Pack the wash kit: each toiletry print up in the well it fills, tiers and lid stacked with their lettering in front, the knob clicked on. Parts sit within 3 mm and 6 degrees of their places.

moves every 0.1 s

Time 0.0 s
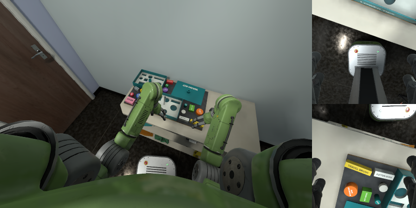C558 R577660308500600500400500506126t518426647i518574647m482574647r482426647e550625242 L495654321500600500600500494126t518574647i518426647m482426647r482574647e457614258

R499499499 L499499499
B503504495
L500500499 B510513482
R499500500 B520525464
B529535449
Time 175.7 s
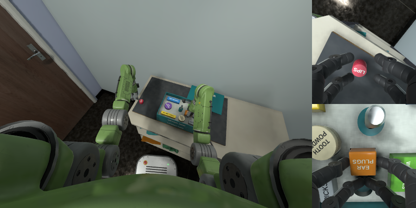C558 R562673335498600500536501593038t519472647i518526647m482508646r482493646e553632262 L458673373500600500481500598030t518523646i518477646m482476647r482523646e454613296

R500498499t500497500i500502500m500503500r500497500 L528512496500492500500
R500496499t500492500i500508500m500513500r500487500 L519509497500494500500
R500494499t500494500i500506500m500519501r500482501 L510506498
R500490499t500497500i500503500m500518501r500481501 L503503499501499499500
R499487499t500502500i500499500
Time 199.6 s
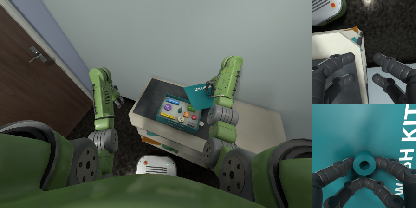C558 R599654366501600500471500596026t519480646i518522646m482505646r482495646e571607295 L432653344501600500413501550027t519521646i518478647m482478647r482522646e446611271

R477497478500467501500
R477497478499466500500
R477497480499467500500
R476498482499467500500
R476498483499467501500
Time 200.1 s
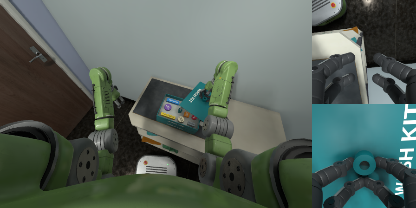C558 R587653356501600501422500562026t519480646i518522646m482505646r482495646e564610285 L432653344501600500413501550027t519521646i518478647m482478647r482522646e446611271

R475497485499467501500
R474497487500467501500
R472497489500467500500
R472497491500467500500
R472497493499468500500
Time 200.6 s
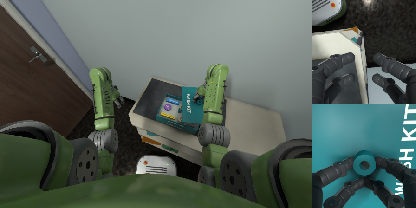C558 R574653350500600501400500507026t519480646i518522646m482505646r482495646e557609277 L432653344501600500413501550027t519521646i518478647m482478647r482522646e446611271

R471498494499468501500
R470498495499467501500
R470498495500466500500
R470497494500467500500i500467484
R471497494500468500500
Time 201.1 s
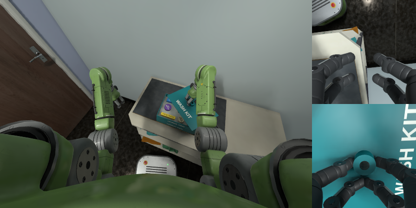C558 R558652348500600500414500449026t519480646i518522646m482505646r482495646e552608272 L432653344501600500413501550027t519521646i518478647m482478647r482522646e446611271

R472497495500469501500
R474499495500471501500
R477500496500474500500
R480500497500478500500
R484500497499482500500
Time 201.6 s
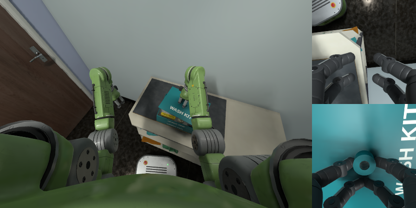C558 R545653346500600500449500414026t519480646i518522646m482505646r482495646e548606270 L432653344501600500413501550027t519521646i518478647m482478647r482522646e446611271

R488501496499487500500
R492501497500491500500
R496501498500495500500
R499500499500498500500
Re499505501
